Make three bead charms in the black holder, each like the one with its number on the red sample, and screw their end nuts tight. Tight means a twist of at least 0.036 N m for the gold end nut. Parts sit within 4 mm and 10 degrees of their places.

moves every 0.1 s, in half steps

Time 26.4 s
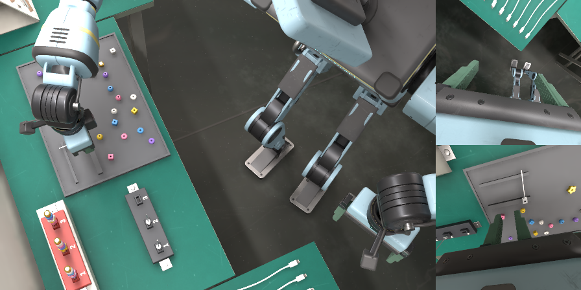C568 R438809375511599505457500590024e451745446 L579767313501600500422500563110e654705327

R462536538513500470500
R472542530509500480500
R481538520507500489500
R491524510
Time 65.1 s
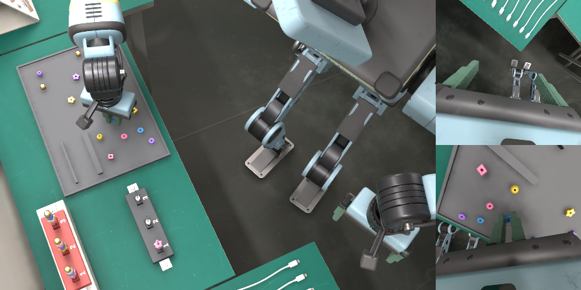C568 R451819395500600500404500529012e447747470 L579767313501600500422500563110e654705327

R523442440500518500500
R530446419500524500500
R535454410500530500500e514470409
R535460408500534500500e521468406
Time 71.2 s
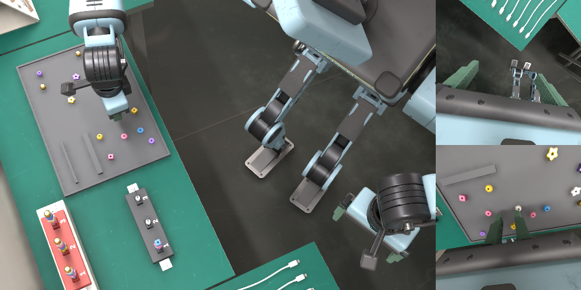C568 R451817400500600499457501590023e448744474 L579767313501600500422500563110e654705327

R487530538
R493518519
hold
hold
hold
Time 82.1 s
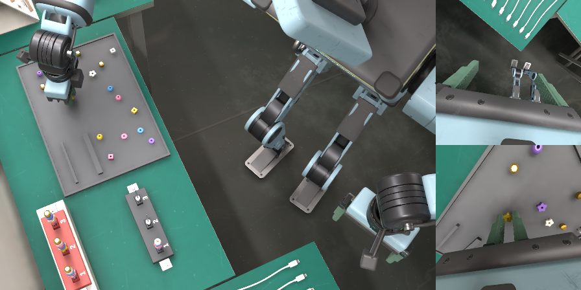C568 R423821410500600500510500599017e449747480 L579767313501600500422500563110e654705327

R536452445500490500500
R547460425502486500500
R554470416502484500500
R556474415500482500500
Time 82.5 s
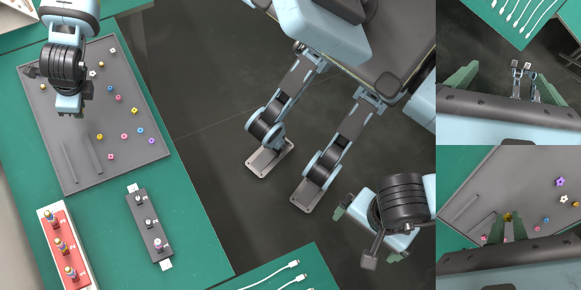C568 R433812395500600500501500600017e448742469 L579767313501600500422500563110e654705327

R554474416498480500500e506480425
R554476416500478500500e511478420
R556474415500476500500e515482423
R556476415500478498500e519488424
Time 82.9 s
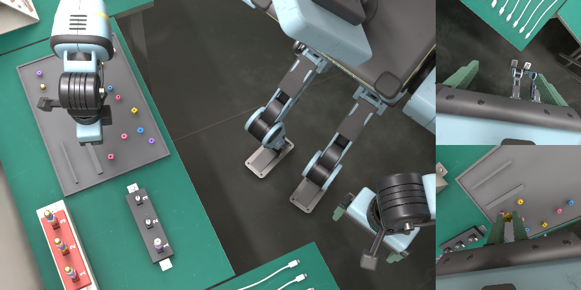C568 R443807379500600500486500599017e450738452 L579767313501600500422501563110e654705327

R554476416500478500500e523488421
R554476416498478500500e528490420
R556478415498480500500
R556488415500482500500
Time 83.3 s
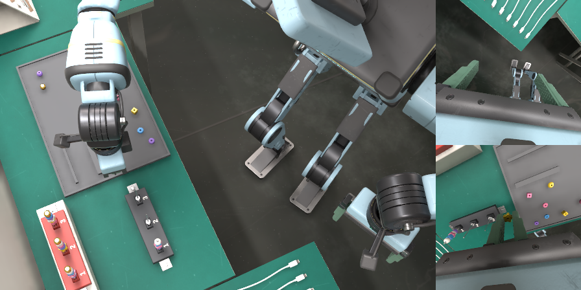C568 R455802360500600500470500595017e457736434 L579767313501600500422501563110e654705327

R556494415500482500500
R554500416500484500500
R550504422500488500500
R540506438
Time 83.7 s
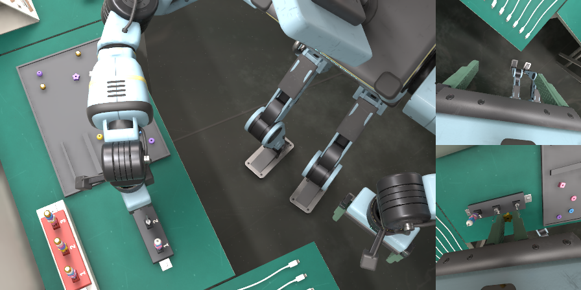C568 R467801341500600501458499591017e467739415 L579767313501600500422501563110e654705327

R527504457
R514500479498500501500
hold
hold
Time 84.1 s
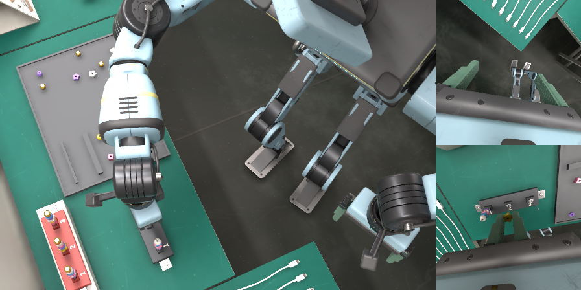C568 R473801334500600500457500590017e472740410 L579767313501600500422500563110e654705327

hold
R503508503
R509514504
R505514503
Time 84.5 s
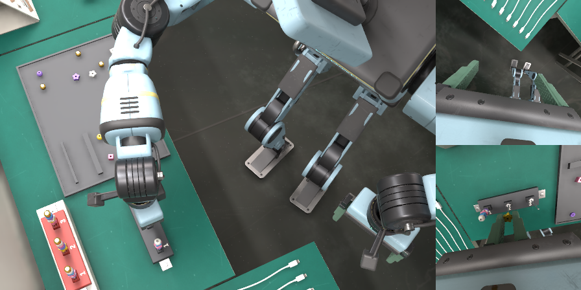C568 R474803334500600500457500590017e471741410 L579767313501600500422500563110e654705327

R501510502
R500510500
R500510500
R500506500
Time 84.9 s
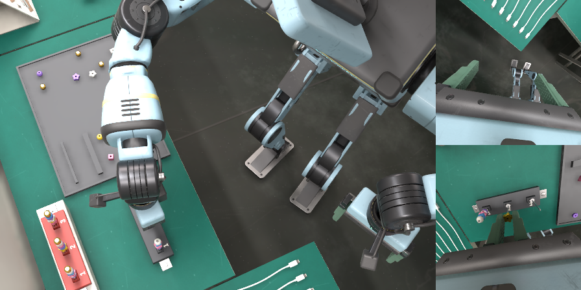C568 R474805334500600500457500590017e471742410 L579767313501600500422500563110e654705327

hold
hold
R500512500e502496500
R500526500e500506498
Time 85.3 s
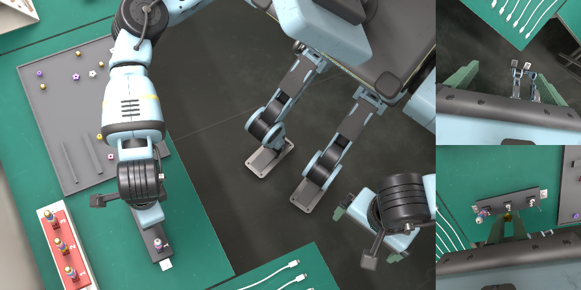C568 R474806334500600500457500590017e471742410 L579767313501600500422500563110e654704327

R500542500e501518496
R500552500e499526496
R500542498
R500532500
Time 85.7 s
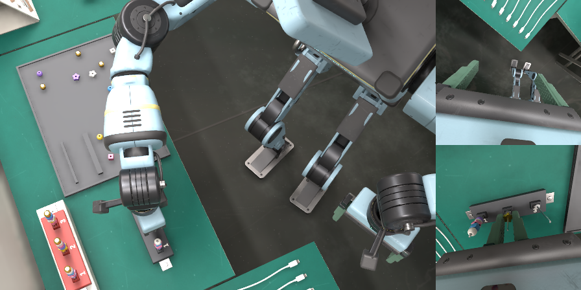C568 R474816334500600500457500590017e471746409 L579767313501600500422500563110e654704327

R500518500
R500510500500500500508
hold
hold
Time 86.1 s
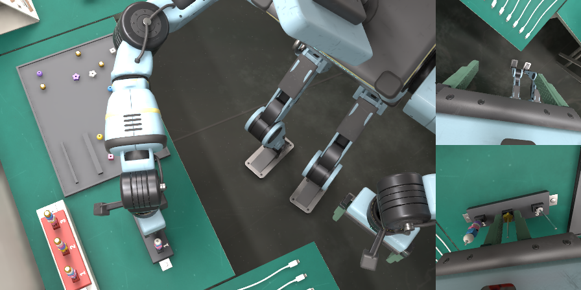C568 R474819334500600500457500590024e471748409 L579767313501600500422500563110e654704327

hold
R500496500
R500478500
R500458500
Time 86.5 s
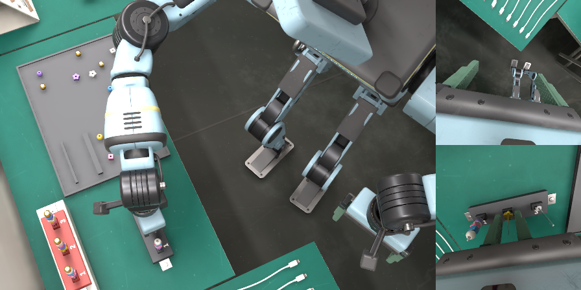C568 R474815334500600500457500590025e471747409 L579767313501600500422500563110e654704327

R500432500500500500497
R498420508
R487438538500504500500
R476468570500508500500
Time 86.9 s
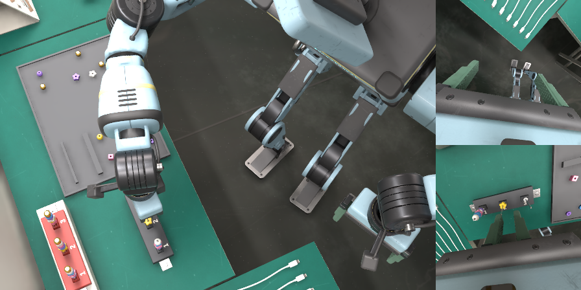C568 R472801340500600500459500591022e468739414 L579767313500600500422500563110e654704327

R468492589500512500500
R468504595500514498500e449482588
R468512597502516499500
R468516595502520500500
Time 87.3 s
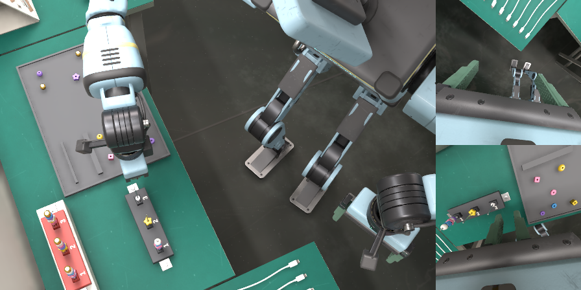C568 R465802360500600500469500595022e457735433 L579767313500600500422500563110e654705327

R468520595500520500500
R468522595500520498500
R469522593500522498500e478506589
R469522593502522500500
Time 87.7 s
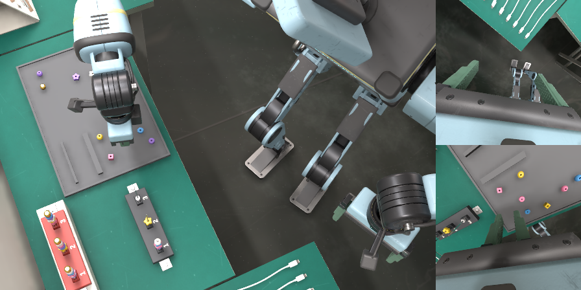C568 R458807381500600499485501599022e450737454 L579767313500600500422500563110e654705327

R469522593502520500500
R468524595500520500500
R468522595500518500500
R469524593502516499500
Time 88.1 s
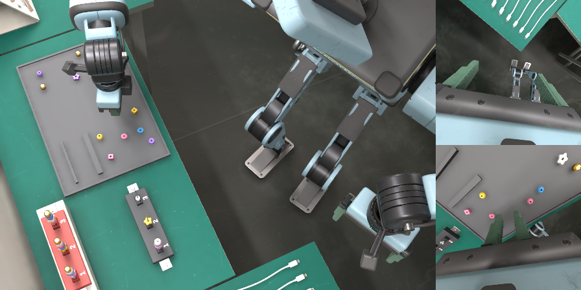C568 R451812402500600499500501600022e449741475 L579767313500600500422500563110e654705327

R470528587502514499500e510522585
R475532578500512500500e512532575
R482530557500508500500e510538558
R487526538e508526535
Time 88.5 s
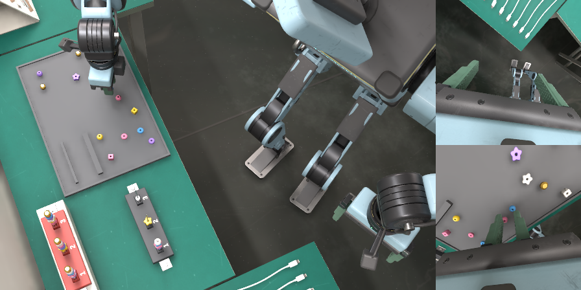C568 R447818417500600499507501600022e451748492 L579767313500600500422500563110e654705327

R493516519
hold
hold
hold
R500510500
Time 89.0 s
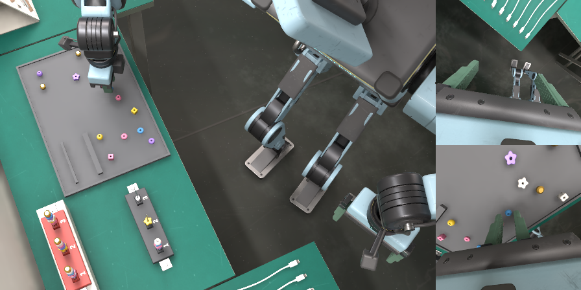C568 R446820419500600500507500600022e452750494 L579767313501600500422500563110e654705327

R500520500
R500522500
R500518500
R500512498
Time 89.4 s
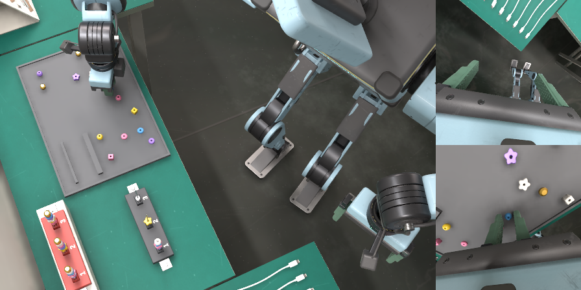C568 R446824419500600500507500600022e451751493 L579767313501600500422500563110e654705327

R500508500
R500504500
hold
R500500500500500500497
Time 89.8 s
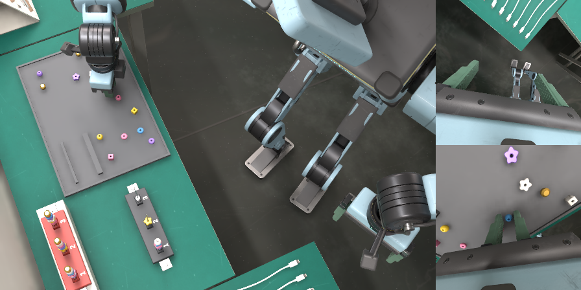C568 R446825419500600500507500600022e451751493 L579767313501600500422500563110e654705327

hold
hold
R500500500500500500497
hold
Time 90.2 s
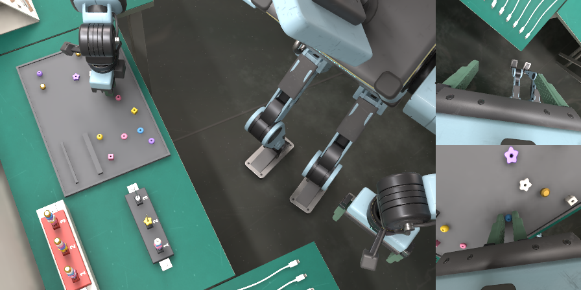C568 R446825419500600500507500600016e451751493 L579767313501600500422500563110e654705327

R500500500500500500497
hold
R500500500500500500497
hold
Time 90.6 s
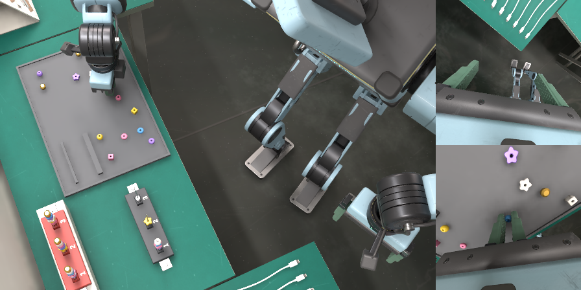C568 R446825419500600500507500600013e451751493 L579767313501600500422500563110e654705327

hold
R500496500
R500478500
R502460492
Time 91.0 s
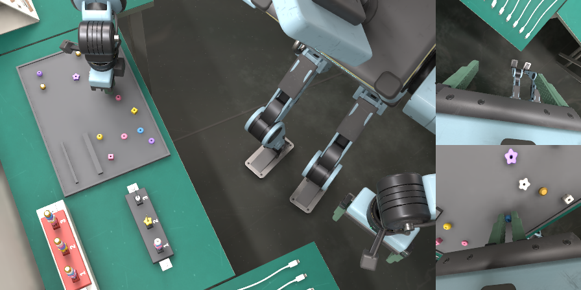C568 R446823419500600500507500600013e451751493 L579767313501600500422500563110e654705327

R510452467500496500500
R519452439500490500500e488466441
R526460418502486500500
R528468410500486500500
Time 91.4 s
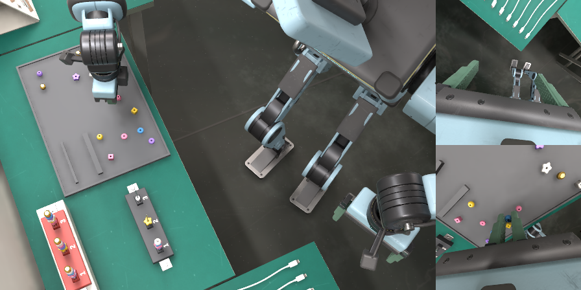C568 R451813404500600500499500600013e449745482 L579767313501600500422500563110e654705327

R531474407500484500500
R531474407500480500500
R531474407500478500500
R529474406498478500500e512476410
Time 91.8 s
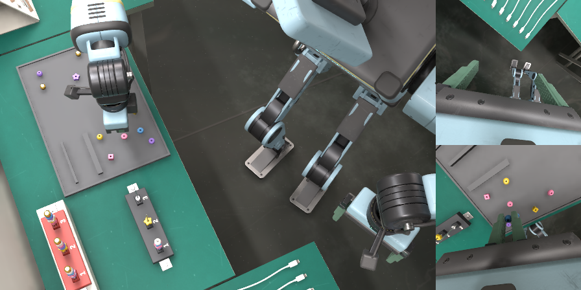C568 R457807384500600501484499599013e449740461 L579767313501600500422501563110e654705327

R529474406498480500500
R529474406500480500500
R531478407500480500500
R530480404498480501500
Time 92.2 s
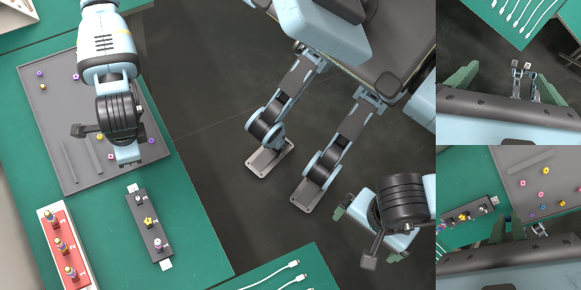C568 R464801363500600501469500595013e454737441 L579767313501600500422501563110e654705327

R530488404498482501500
R530496404500484500500
R529502406500486500500e553508410
R527504414498488501500
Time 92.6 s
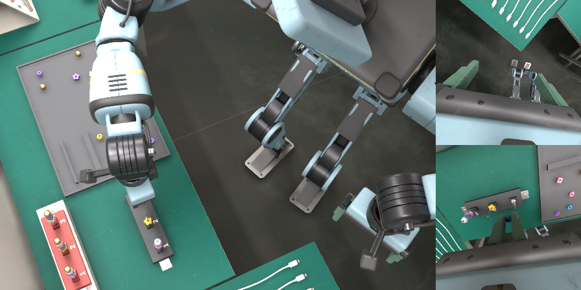C568 R470801342500600501458500591013e464739420 L579767313501600500422501563110e654705327

R521502433498494501500
R515502454
R506502477
hold
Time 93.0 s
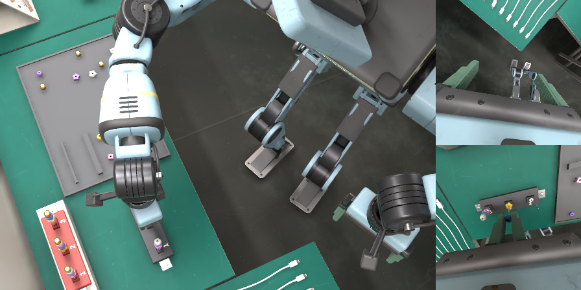C568 R473801333500600500457500590013e471741410 L579767313501600500422500563110e654705327

hold
hold
R504508501
R508516502
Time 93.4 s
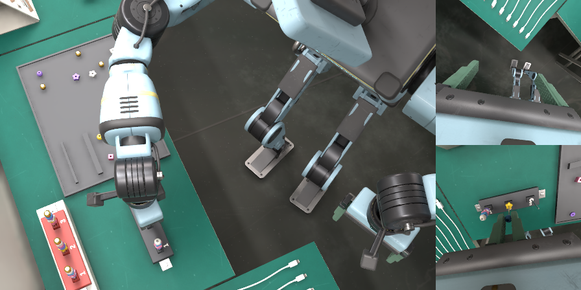C568 R473802334500600500457500590013e471741410 L579767313501600500422500563110e654705327

R506516501
R500510500
R500510500
R500510500
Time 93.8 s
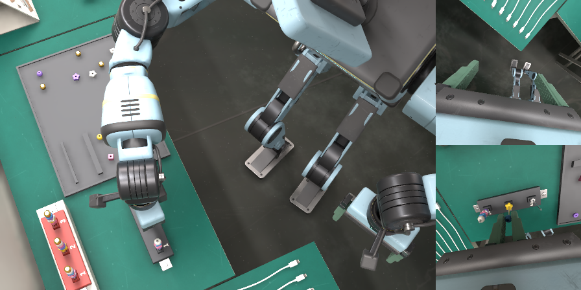C568 R474805334500600500457500590013e471742410 L579767313501600500422500563110e654705327

hold
hold
hold
R500510502
R500522502
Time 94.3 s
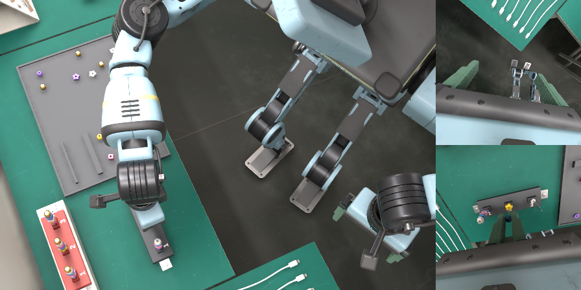C568 R474806334500600500457500590013e471743410 L579767313501600500422500563110e654705327

R500536500
R500542500
R500538500
R500526500
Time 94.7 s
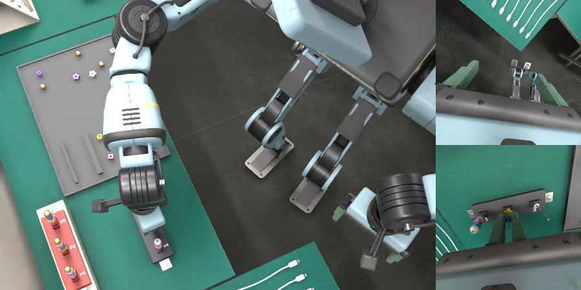C568 R474813334500600500457500590013e470747410 L579767313501600500422500563110e654705327

R500516500
R500508500500500500509
hold
hold
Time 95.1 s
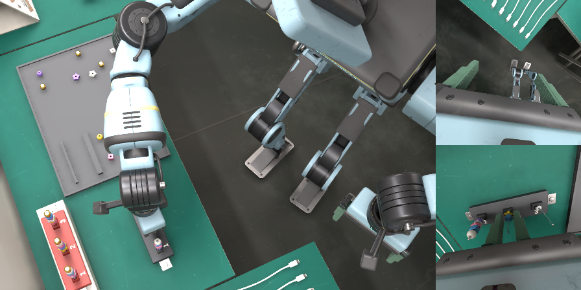C568 R474816334500600500457500590021e470749410 L579767313501600500422500563110e654705327

hold
R500496500
R500480500
R500460500
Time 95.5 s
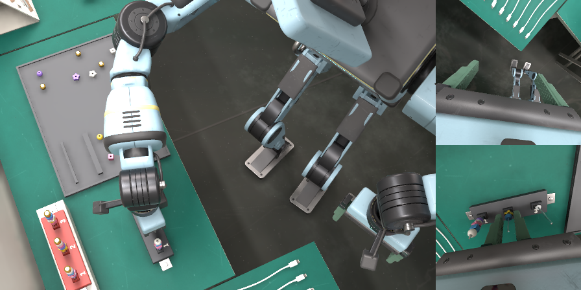C568 R474815334500600500457500590022e470748410 L579767313501600500422500563110e654705327

R501436502
R501426513
R497446545e473456543
R497478578
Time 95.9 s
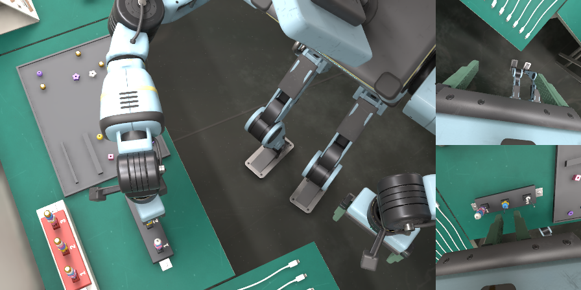C568 R474801338500600500457500590022e468740415 L579767313501600500422500563110e654705327

R497498594
R496510598
R497518596
R497530594
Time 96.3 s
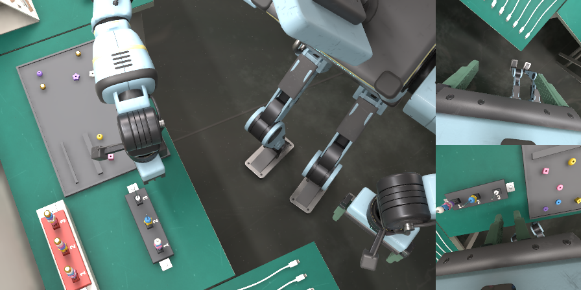C568 R473802357499600499457501590022e456737434 L579767313501600500422500563110e654705327

R498540590
R498548584e475514570
R498552576e481514561
R498552565
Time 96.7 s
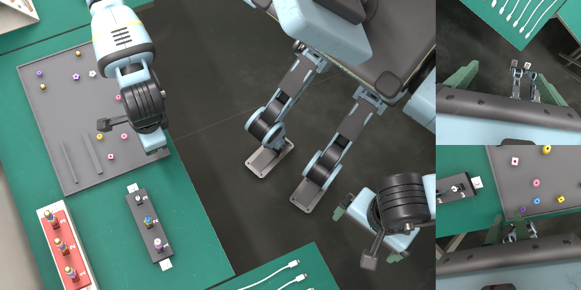C568 R473813378500600499457501590022e451740449 L579767313501600500422500563110e654705327

R499546547
R499536529
R501522515
hold
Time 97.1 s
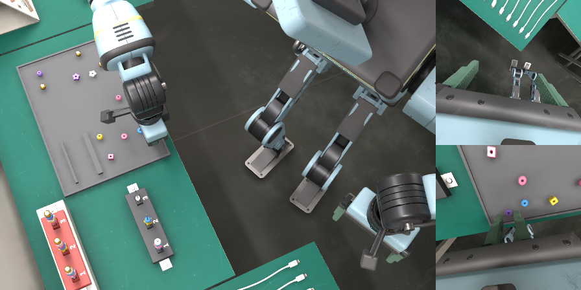C568 R473820385500600500457500590022e449744455 L579767313501600500422500563110e654705327

hold
hold
R500510500
R500518500
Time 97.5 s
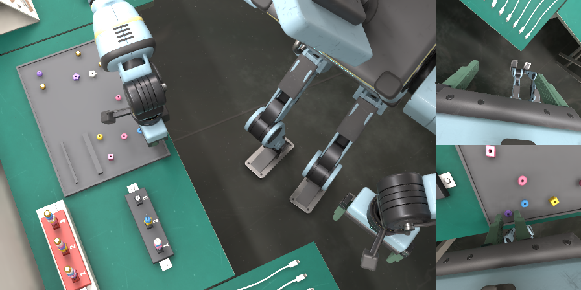C568 R473821385500600500457500590022e449744455 L579767313501600500422500563110e654705327

R500520500
R498518500
R498514500
R500508500
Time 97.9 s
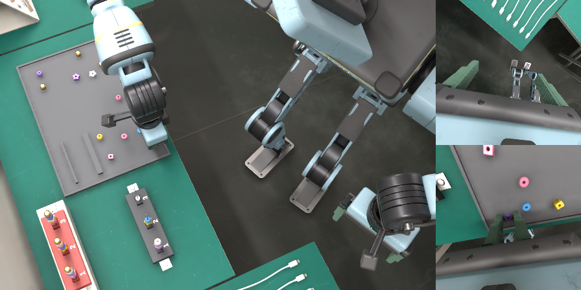C568 R472825385500600500457500590022e449746454 L579767313501600500422500563110e654705327

hold
hold
R500500500500500500497
hold
